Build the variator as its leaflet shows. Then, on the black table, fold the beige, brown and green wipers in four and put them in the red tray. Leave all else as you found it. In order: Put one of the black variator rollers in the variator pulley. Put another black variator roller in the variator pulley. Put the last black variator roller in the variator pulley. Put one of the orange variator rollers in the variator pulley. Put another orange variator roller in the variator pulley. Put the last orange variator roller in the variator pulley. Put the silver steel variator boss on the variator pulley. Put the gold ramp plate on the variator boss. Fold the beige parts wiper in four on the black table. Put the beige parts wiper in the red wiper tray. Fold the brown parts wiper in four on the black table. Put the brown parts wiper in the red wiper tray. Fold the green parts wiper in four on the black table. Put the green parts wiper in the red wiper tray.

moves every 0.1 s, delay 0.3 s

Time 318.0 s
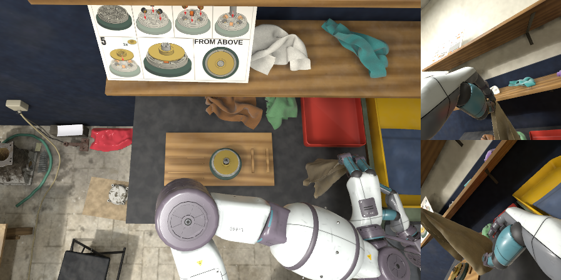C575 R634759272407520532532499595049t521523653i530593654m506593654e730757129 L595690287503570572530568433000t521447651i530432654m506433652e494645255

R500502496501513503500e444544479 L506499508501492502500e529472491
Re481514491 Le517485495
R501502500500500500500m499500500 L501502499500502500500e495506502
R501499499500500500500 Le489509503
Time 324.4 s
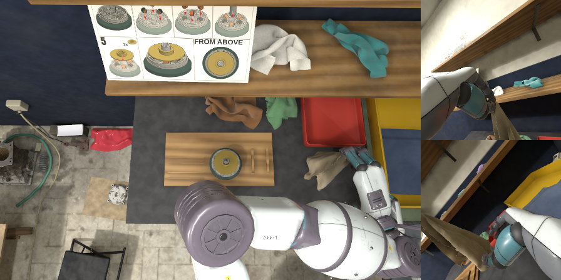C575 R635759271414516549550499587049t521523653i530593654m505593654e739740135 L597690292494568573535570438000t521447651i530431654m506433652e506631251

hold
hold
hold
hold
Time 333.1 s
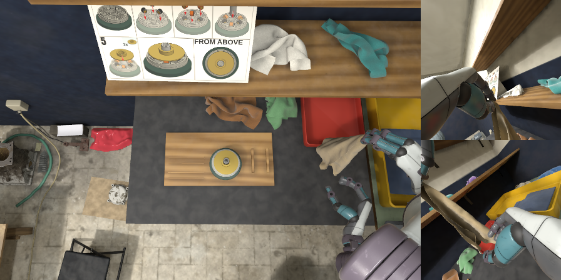C575 R613754281456534583589501546037t522529653i530587654m506587654e703776168 L611690303447561559556578471000t521447651i530431654m506433652e570613232

R497500504499503500500
hold
R500500501
hold
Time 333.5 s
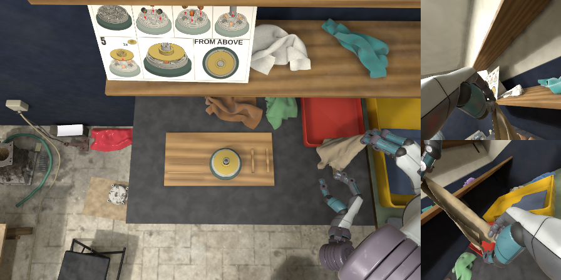C575 R609754285467537587593500536038t522529653i530587654m506587654e691780177 L611690303447561559556578471000t521447651i530431654m506433652e570613232

hold
hold
hold
hold
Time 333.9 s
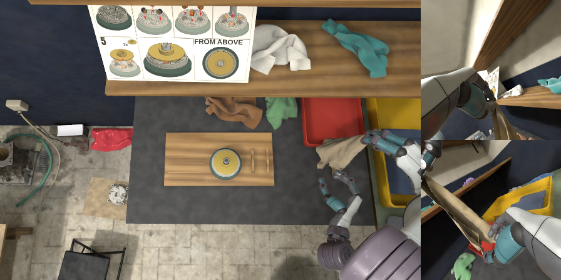C575 R609754286468538587594500535038t522529653i530587654m506587654e690780177 L611690303447561559556578471000t521447651i530431654m506433652e570613232

hold
hold
R500498500e494504496 L500498500
R500491500e471521477 L500492500e501493497
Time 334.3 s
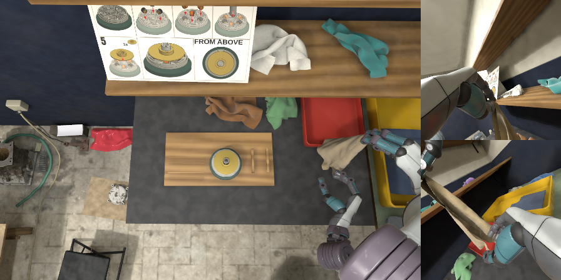C575 R608754286468538587594500535038t522529653i530587654m506587654e690780178 L611690303447561559556578471000t521447651i530431654m506433652e570613232

R499482500501500500500e446530459 L500482499501500500500e500485495
R501501500500500499500 L500501499500500500500e500501500
hold
L502491499
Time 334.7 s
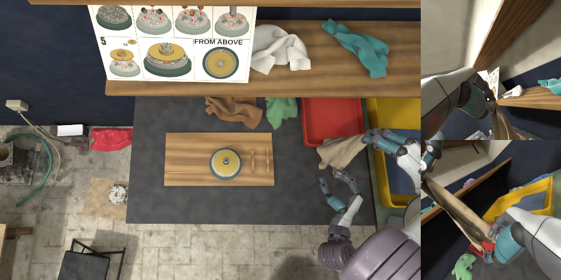C575 R608753286467538587594500535038t522529653i530587654m506587654e689781176 L611690303447561558556577471000t521447651i530431654m506433652e570612232

hold
hold
hold
R501500501
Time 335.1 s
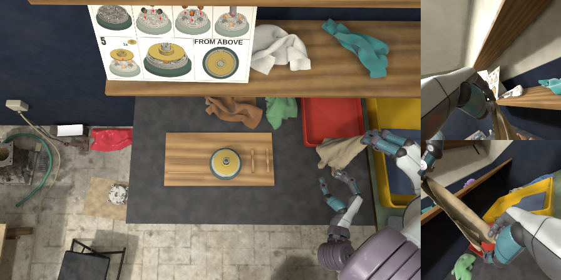C575 R609753286468538587594499535038t522529653i530587654m506587654e689781177 L611689303447561559556577471000t521447651i530431654m506433652e570612232

hold
hold
hold
hold
hold
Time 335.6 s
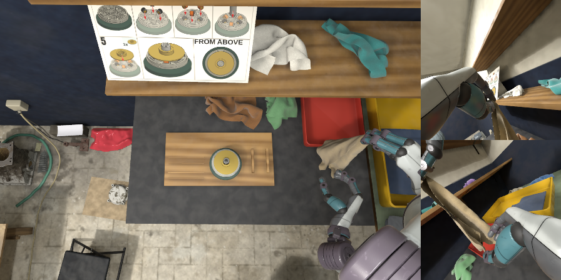C575 R609753286468538587594499535038t522529653i530587654m506587654e689781177 L611689303447561559556577471000t521447651i530431654m506433652e570612232

hold
hold
hold
hold
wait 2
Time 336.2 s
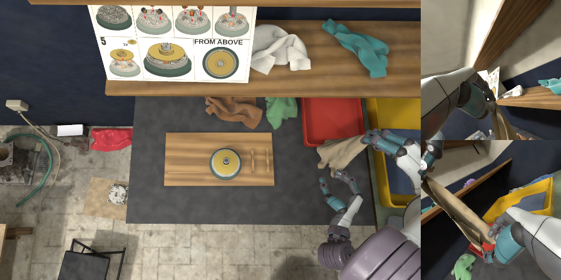C575 R609753286468538587594499535038t522529653i530587654m506587654e689781177 L611689303447561559556577471000t521447651i530431654m506433652e570612232

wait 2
Re509489508
Re518479516
Re522472521
Re521472520
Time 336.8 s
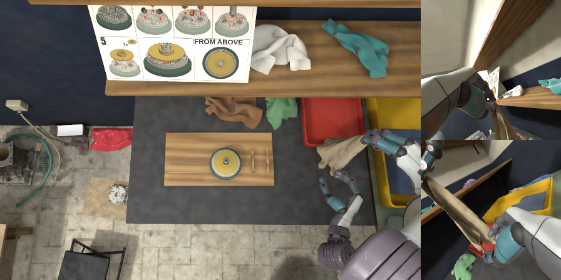C575 R609753286468538587594499535038t522529653i530587654m506587654e689781177 L611689303447561559556577471000t521447651i530431654m506433652e570612232

Re519471521
Re518470520
Re516470520
Re515469520
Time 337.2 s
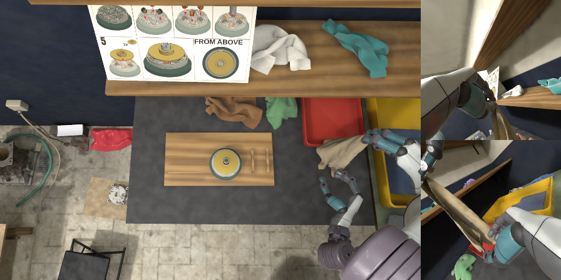C575 R609753286468537587594499535038t522529653i530587654m506587654e696772184 L611690303447561559556578471000t521447651i530431654m506433652e570612232

Re513470520
Re512470520
Re511469519
Re509468519
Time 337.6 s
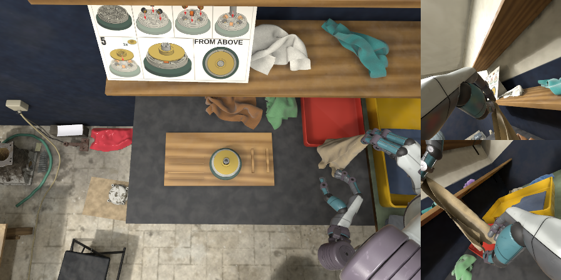C575 R609753286468537587594499534038t522529653i530587654m506587654e703760191 L611689303447561559556578471000t521447651i530431654m506433652e570612232

Re508468518
Re506469518
Re504475514
hold
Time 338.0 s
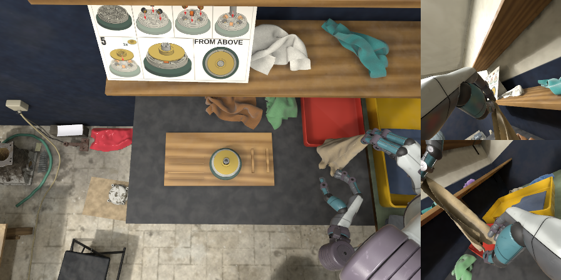C575 R609753286468537587594499535038t522529653i530587654m506587654e707748199 L611689303447561559556578471000t521447651i530431654m506433652e570612232

hold
hold
hold
R500500502498498500500
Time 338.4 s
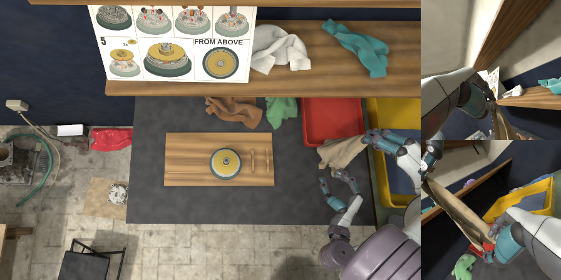C575 R609753286468537587594499535038t522529653i530587654m506587654e709739204 L611689303447561559556578471000t521447651i530431654m506433652e570612232

R499500504497496499500e505502494
R499499507495493498500e506506490
R498501508494492497500e506509488
R497500510493491497500e505508489
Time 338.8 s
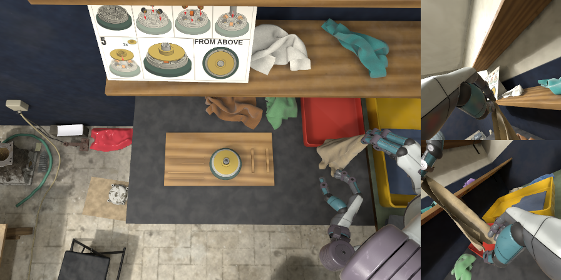C575 R609753286467538586594500535038t522529653i530587654m506587654e709738204 L611689303447561559556578471000t521447651i530431654m506433652e570612232

R495502512493490497500e503508490
R494504513494491498500e501510492
R494507513495492498500e499506496
R494507511497494498500e499501500
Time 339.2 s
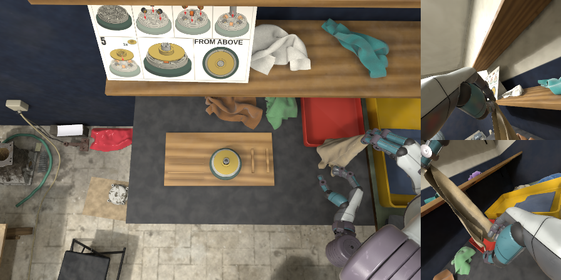C575 R608753289460546579589500545038t522529653i530587654m506587654e711741201 L611689303447561559556578471000t521447651i530431654m506433652e570612232

R495506509498496498500e499497503
R496505506499498499500
R497503503
R499502501500499500500
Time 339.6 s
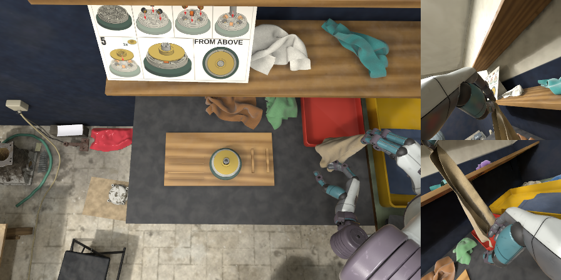C575 R605755294454553571584501554038t522529653i530587654m506587654e711743199 L611689303447561559556578471000t521447651i530431654m506433652e570612232

hold
hold
hold
hold
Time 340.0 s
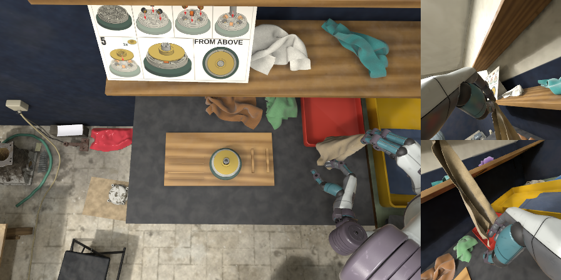C575 R604757296453554569583500556038t522529653i530587654m506587654e710743200 L611690303447561559556578471000t521447651i530431654m506433652e570612232

hold
hold
hold
hold
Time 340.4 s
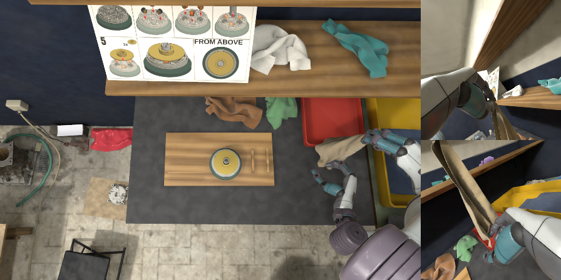C575 R604757296453554569583500556038t522529653i530587654m506587654e711743200 L611689303447561559556578471000t521447651i530431654m506433652e570612232

hold
hold
hold
hold
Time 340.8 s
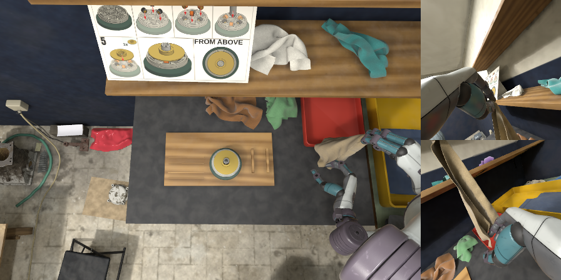C575 R604757296453554569583500556038t522529653i530587654m506587654e711743200 L611689303447561559556578471000t521447651i530431654m506433652e570612232

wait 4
R499500500
R496500502
R494500504t500502500m500499500
R492500505t500501500m500500501
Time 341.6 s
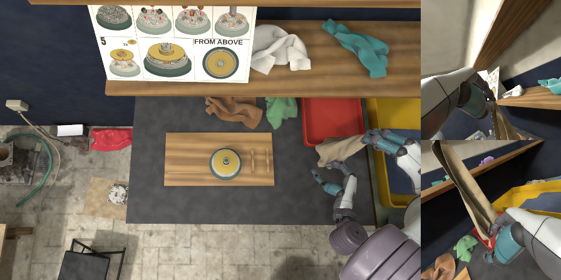C575 R604757296453554569583500556038t522529653i530587654m506587654e711743200 L611689303447561559556578471000t521447651i530431654m506433652e570612232

R492500504t500506499i500498500m500499500
R495500503t500502500m500498500
R499500502t500504500i500496500m500494500
R502500501t500503500i500496500m500495500
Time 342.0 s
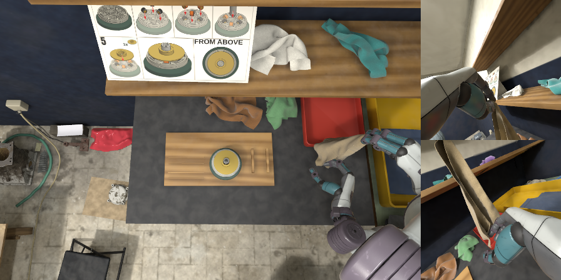C575 R602757297453554569583500556036t522530653i530587654m506587654e709744201 L611689303447561559556578471000t521447651i530431654m506433652e570612232

R502500501m500495500
R502500501t500503500i500496500m500496500
Ri500496500m500495500
R501500501t499503500m500496500e502496501
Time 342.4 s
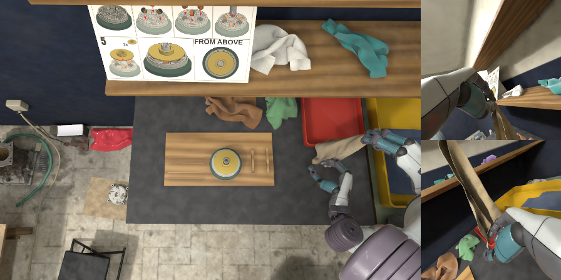C575 R601757298453554569583500556027t522535653i530583654m506581655e708744202 L611689303447561559556578471000t521447651i530431654m506433652e570612232

R502501501t499503500i500496500m500495500
R502500502t500503500i500496500
R502500501t500503500i500496500m500496500
R502499501t500504500i500496500m500497500
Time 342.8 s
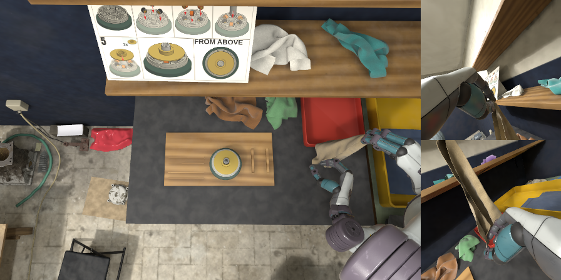C575 R601757298453554569583500556020t522537653i530579654m506577655e708744202 L611689303447561559556578471000t521447651i530431654m506433652e570612232

R502500501i500496500m500496500
Rt500504500i500496500m500495500
R501501501t500504500i500496500m500495500
R501500501t500504500i500496500m500494500
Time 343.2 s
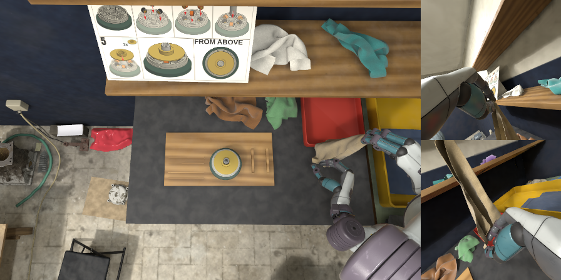C575 R602757299453554569583500556012t521541653i530574654m506572655e708743202 L611690303447561559556578471000t521447651i530431654m506433652e570612232

Rt500504500i500496500m500494500
Rt500504500i500495500m500494499
Rt500504500i500495500
Rt500504500i500495500m500498500
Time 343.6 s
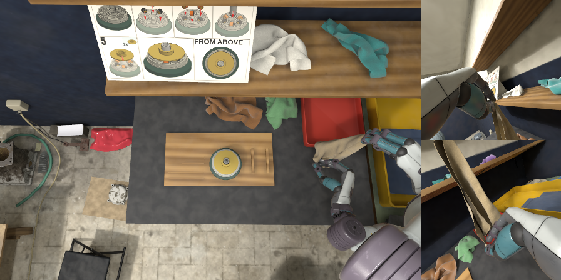C575 R602757299453554569583500556002t522546653i530570654m506566655e709743201 L611689303447561559556578471000t521447651i530431654m506433652e570612232

Rt500504500i500494499
Rt500505500
Rt500507500
Rt501509497i500494498m500497498
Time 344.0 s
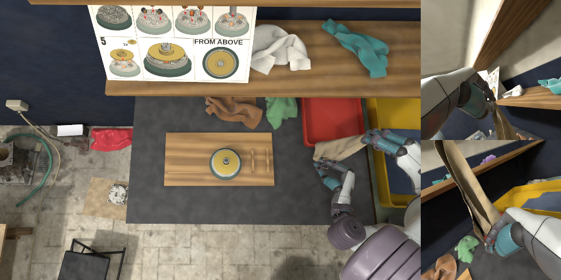C575 R602757299453554569583500556000t521549653i530565655m506561654e709743201 L611689303447561559556578471000t521447651i530431654m506433652e570612232

Rt502517493i499488495m501494497
Rt503524490i499482493m501492496
hold
hold
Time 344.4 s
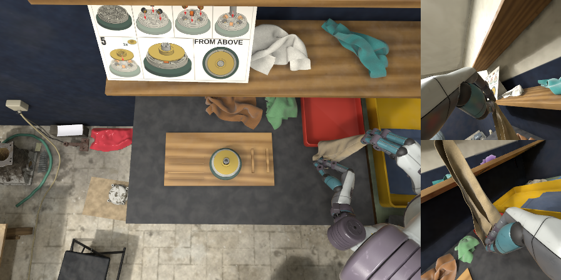C575 R602757299453554569583500556000t521551655i530564655m506561655e709743201 L611689303447561559556578471000t521447651i530431654m506433652e570612232

hold
R500500499t503522492i496487494m500495497
R501500498t502516494i496492496m500498498
R501499498t501503498i497500499m500505500
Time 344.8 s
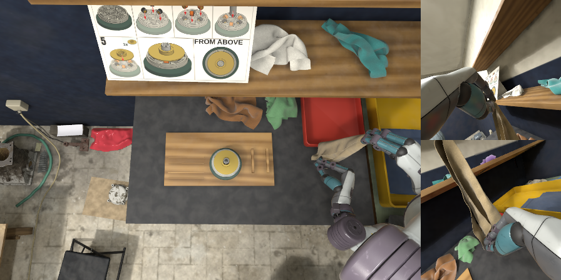C575 R602757299453554569583500556000t521552653i533560654m506559654e709743201 L611689303447561559556578471000t521447651i530431654m506433652e570612232

R501498498t501500500i499501500
R500498498t501497500i500504500m500506501
R500499497t501499501i499502500m500503501
R500499497t501496500i499507501m500505500
